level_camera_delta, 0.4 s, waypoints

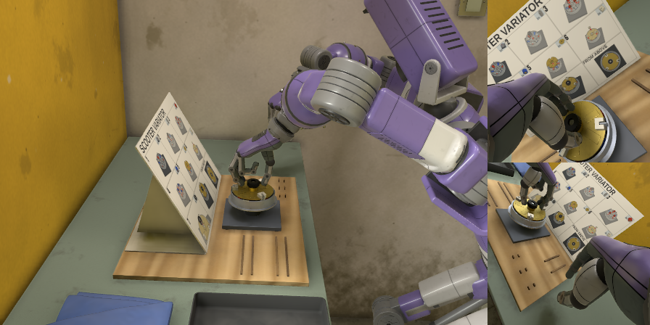R 124 508 1380, -1 100 0, -88 -1 -48, 14, tips 15 26 125, 15 67 125, 6 43 75, -10 40 66. L 35 543 1133, 0 100 0, 100 0 -10, 38, tips 15 -20 125, 24 -73 126, 6 -73 125, -10 -40 66. Base. Camera 657, 1 40 92, 100 -2 0

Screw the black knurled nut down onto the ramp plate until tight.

R500499500500501500500t501500500i500500501m500500499r500500500 L500500500500408500501t500500500i500499500m500500500r500500500 B500500500
